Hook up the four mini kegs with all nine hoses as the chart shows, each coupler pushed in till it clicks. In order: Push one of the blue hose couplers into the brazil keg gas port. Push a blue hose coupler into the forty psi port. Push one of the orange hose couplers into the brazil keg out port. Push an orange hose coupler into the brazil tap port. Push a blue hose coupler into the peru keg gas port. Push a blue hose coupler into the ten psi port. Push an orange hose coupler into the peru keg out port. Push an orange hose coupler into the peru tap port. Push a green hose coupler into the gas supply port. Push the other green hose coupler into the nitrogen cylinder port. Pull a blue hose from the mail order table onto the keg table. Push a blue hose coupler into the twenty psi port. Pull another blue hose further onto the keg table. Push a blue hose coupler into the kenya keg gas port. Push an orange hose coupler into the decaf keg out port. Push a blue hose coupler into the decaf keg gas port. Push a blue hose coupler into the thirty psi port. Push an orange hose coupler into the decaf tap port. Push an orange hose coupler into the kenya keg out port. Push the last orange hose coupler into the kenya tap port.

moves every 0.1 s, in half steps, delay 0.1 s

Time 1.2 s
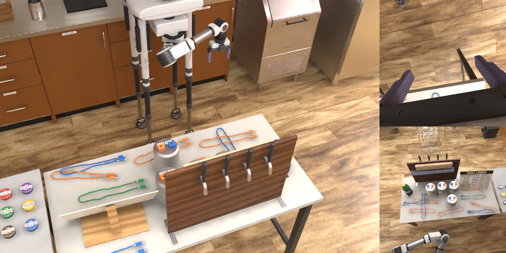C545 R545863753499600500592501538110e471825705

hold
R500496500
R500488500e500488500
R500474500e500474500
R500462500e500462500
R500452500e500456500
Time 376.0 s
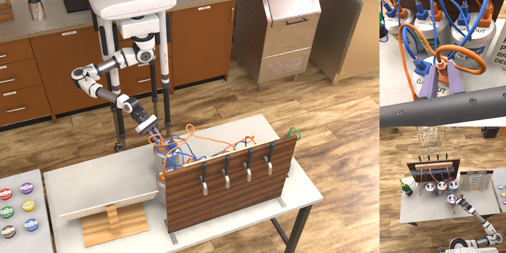C545 R468873594563557448437499423017e359841679

R502510501
hold
hold
hold
R502512499503500503500
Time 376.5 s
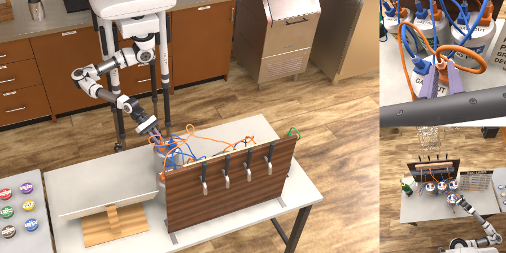C545 R468873594563557448437499423017e359842680

R505516497
R505522497503500503500
R505524497
R505528497503498503500
R505532497
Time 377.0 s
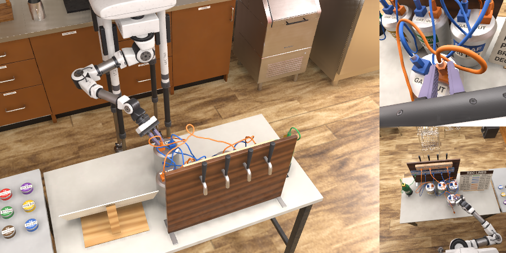C545 R468875594563558448437499423017e359843679

R505526495505500504500
hold
hold
hold
R505516497503500503500
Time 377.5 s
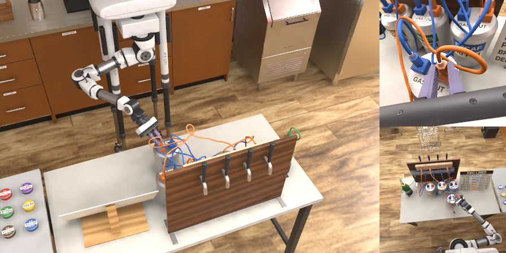C545 R468876594563558448437499422017e359843679

R502510499502500501500
R502504501501500498500
R502500501
R502498501500500500500
hold
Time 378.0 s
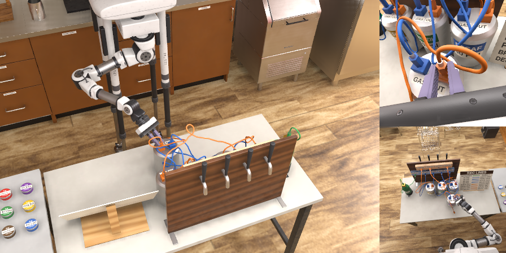C545 R468876594563558448437499423017e359843680

hold
R502498501501500498518
hold
hold
hold
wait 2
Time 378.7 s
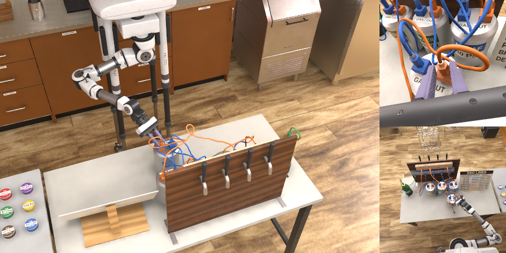C545 R468876595563557448437500423031e359843680

hold
hold
hold
hold
hold
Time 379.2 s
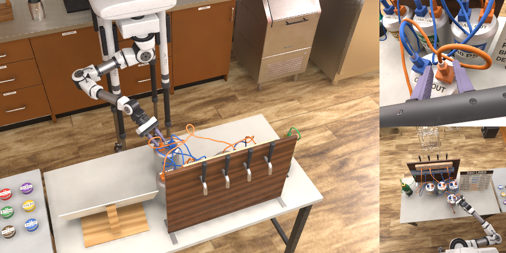C545 R468876595563557448437500423035e359844680

hold
hold
hold
R476474518
R455450533505502504500e470442541
R458446532523512515500e481408507
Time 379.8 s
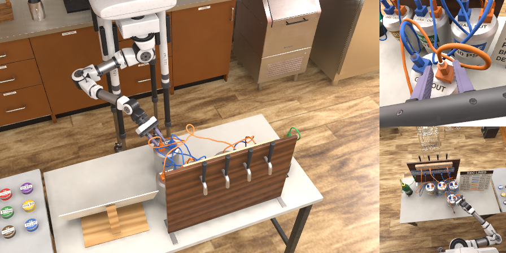C545 R465872597563558448436500423035e356838684

R478460519542524522500e508388457
R489478509552536521500
R489492509553544513500
R481500516551548504500
R475502522548552499500
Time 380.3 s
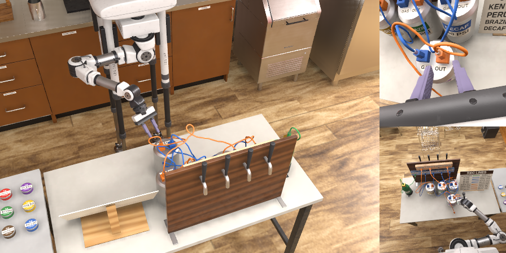C545 R459866602541583461417516447035e360817673

R470504525545554494500
R469506529543556493500
R467506530541558493500
R465506530541558495500
R464506532538558496500
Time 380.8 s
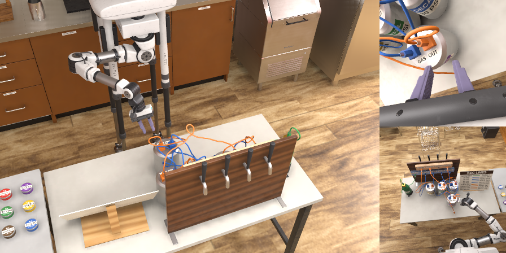C545 R451867609531593479405532503035e360811675

R466508532538560496500
R466510532538560498500
R467512530537560500500
R471516529535560501500
R475520528535560501500
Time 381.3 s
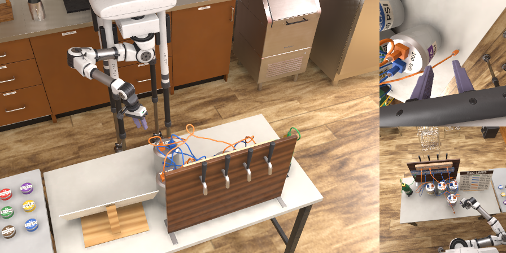C545 R443869616526596495421525556035e359807678

R480528528537562502500
R485534525537562502500
R497548520539560502500
R508562517540558499500
R526582509540556497500
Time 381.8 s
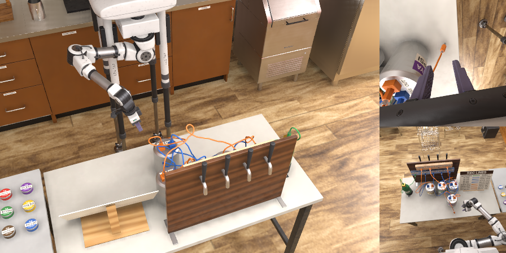C545 R439877623526596512463498593035e360805678

R539594502539552494500e515566454
R539588501533542495500
R531568500526532495500
R516538500515516498500
R506514500504506499500
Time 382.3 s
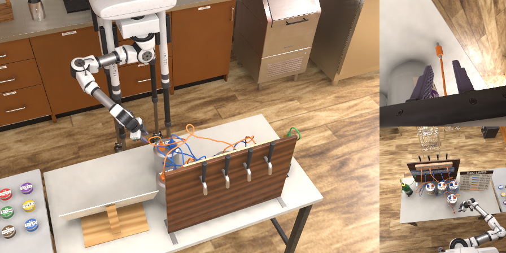C545 R447899624539587530505466594035e364820667

hold
hold
R513532506495496495500
R526564511493492490500
R534582518491492487500
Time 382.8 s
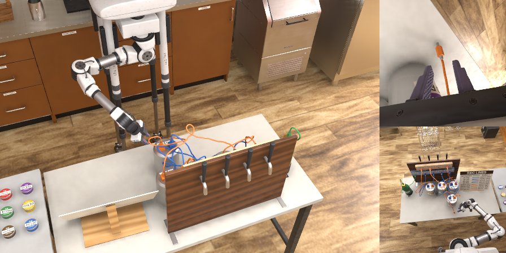C545 R449904625541586529503467594035e364824667

R533578517491494489500
R531566517494496492500e507552498
R525552513e507544498
R514530508498500499500e505522497
R505512504e500504500
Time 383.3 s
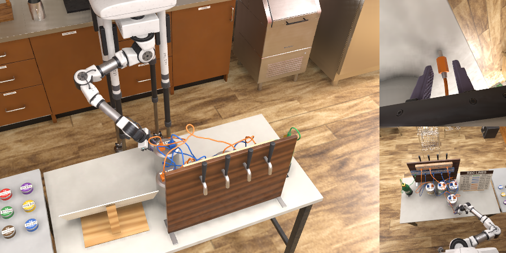C545 R457921629546585526497472596035e365836666

Re500498500
hold
R500500500500500500465
hold
hold
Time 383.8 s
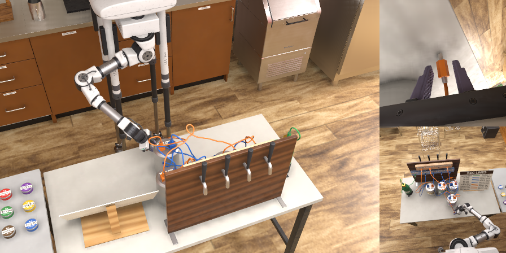C545 R457921629546585526497473596035e365836666

hold
hold
hold
hold
hold
R490462497
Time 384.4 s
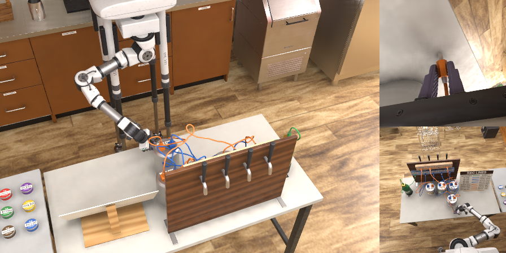C545 R457921629546585526497473596017e365836666

R481424495
R468394487499496496500
R462384481496490491500
R457378476495488488500e475462537
R456378473495486488500
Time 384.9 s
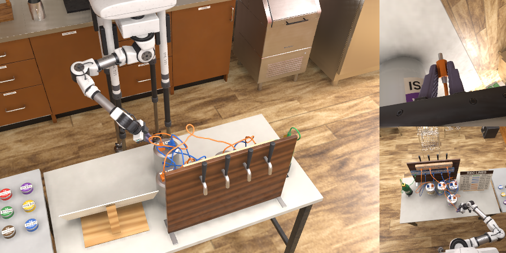C545 R449895625549583526491476597017e360823673

R455378469495486488500
R457378467493484488500
R466376466489484489500e497470510
R479374463483482487500
R497374460477478487500
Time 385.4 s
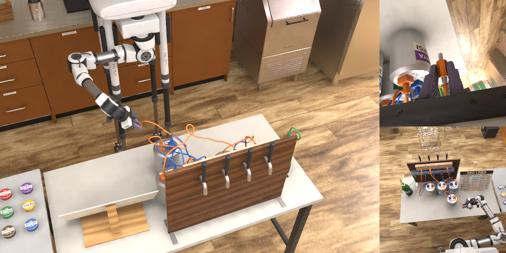C545 R440867618553581526477484596017e358816677

R515376454468476489500
R534382451461474491500
R549388451457474492500
R566394450452472493500
R577400449447472496500
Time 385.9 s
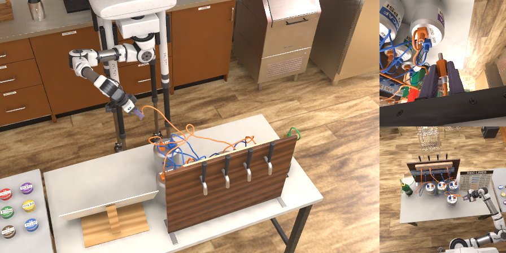C545 R447836606555583511456517588017e362806672

R585408449446472500500
R589414448446472501500
R595422443445470503500
R598430438444468507500
R601442435445466510500
